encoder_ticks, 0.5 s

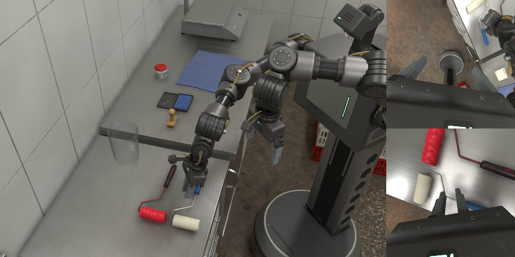R joints 94 -9 -104 37 -73 1 152, 712 -30 41, 30 0 -95, -23 -97 -7, 24. L joints 141 5 -128 77 -74 56 152, 547 135 327, 0 0 -100, 0 -100 0, 110. Torso joints 720. Camera 1137 767 1176, -36 -64 -68, -87 49 0
3122,1947,869,2471,1222,2060,3774,24,3653,2103,586,2922,1205,2689,3776,110,720

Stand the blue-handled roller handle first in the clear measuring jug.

3062,1781,478,2238,1388,2346,3872,24,3654,2100,583,2918,1204,2693,3773,110,719
